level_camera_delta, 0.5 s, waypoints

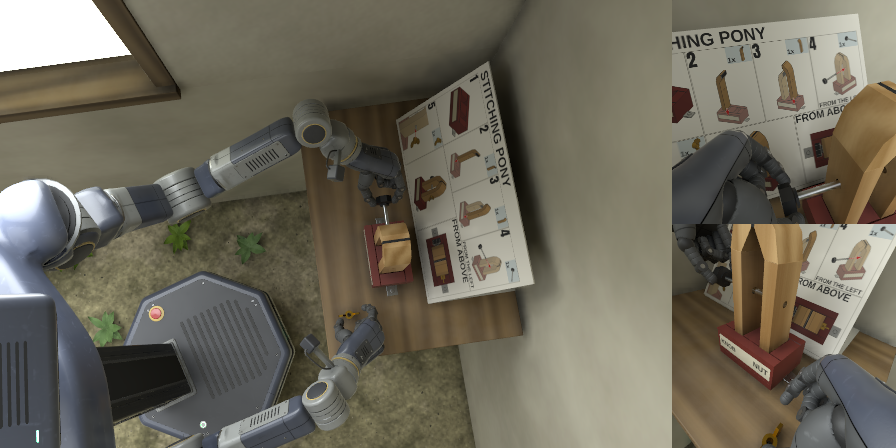R 32 1296 37, -19 87 45, 87 -6 49, 27, tips 15 18 125, 15 76 125, 7 43 75, -10 40 66, -21 39 59. L 93 1218 267, 13 83 -54, -99 5 -16, 16, tips 15 -25 124, 16 -68 125, 6 -45 63, -10 -43 56, -22 -42 51. Base. Camera 2169, 0 98 18, 100 0 0

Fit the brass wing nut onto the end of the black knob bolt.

R500500500500500500501t500500500m500500500r500500500l500500500 L501500495477501502486t503481495i502519494m500500500r500500500l501501501 B500500500
